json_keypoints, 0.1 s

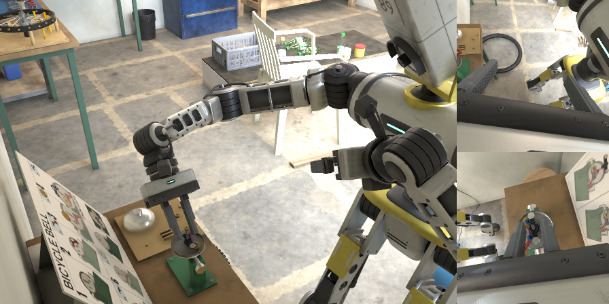R 538 -174 969, 6 69 -72, 100 -9 0, 24. L 316 34 1168, -34 -73 -60, -91 42 0, 110. Camera 851 434 1621, -48 -68 -56, -81 58 -1
{"right": {"points": [530.2, -256.8, 1055.6, 515.8, -172.1, 969.0, 559.9, -176.0, 969.1]}, "left": {"points": [356.4, 120.8, 1240.3, 256.8, 61.3, 1168.5, 374.5, 6.1, 1168.5]}}

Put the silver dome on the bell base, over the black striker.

{"right": {"points": [535.7, -270.5, 1070.4, 514.4, -190.8, 980.2, 561.7, -191.6, 980.6]}, "left": {"points": [356.3, 120.7, 1240.3, 256.6, 61.1, 1168.5, 374.4, 6.0, 1168.6]}}
